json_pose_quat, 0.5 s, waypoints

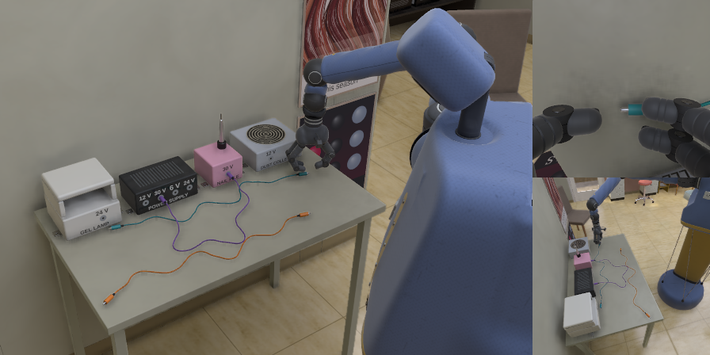R 520 -793 29, 1 0 -100, 88 48 1, 35, tips 0 -30 159, 15 28 160, -15 28 160. Base. Camera 80 1024 1257, 26 -79 -56, -95 -32 2
{"arm": {"position": [0.520, -0.793, 0.029], "rotation": [0.004, 0.509, 0.861, 0.005], "gripper": 0.035, "thumb": [0.000, -0.030, 0.159], "index": [0.015, 0.028, 0.160], "middle": [-0.015, 0.028, 0.160]}, "base": [0.000, 0.000, 0.000]}

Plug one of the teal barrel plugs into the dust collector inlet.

{"arm": {"position": [0.535, -0.785, 0.040], "rotation": [0.001, 0.776, 0.631, 0.004], "gripper": 0.034, "thumb": [0.000, -0.029, 0.159]}}
